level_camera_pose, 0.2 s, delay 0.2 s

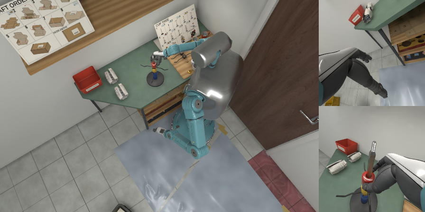R -91 1547 963, -35 85 -39, -74 0 68, 26, tips 16 19 124, 15 74 126, 7 45 63. L -40 1785 449, 0 100 0, 89 0 -46, 96, tips 15 12 123, 21 -106 124, 4 -106 125. Base. Camera 2586, -3 93 36, 100 3 0
R477887491465585461426500568026t500500500i500500500m500500500 L490946362500600500589500454096t500500500i500500500m500500500 B500500500

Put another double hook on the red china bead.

R478886491465585461426500568030t500496500i501506500m500499510
